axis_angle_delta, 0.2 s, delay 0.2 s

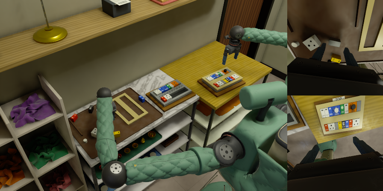R 539 -346 1105, 0 0 -100, 0 -100 0, 110. L 699 545 924, 0 -1 -100, -24 -97 1, 59. Base. Camera -345 1019 2130, 61 -43 -67, -58 -81 0

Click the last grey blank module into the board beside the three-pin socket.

right position: 0.0 -0.1 0.0
left position: 0.0 0.4 -1.0; rotation: 0.81 -0.24 0.53 0.6
base: 0.0 0.0 0.0
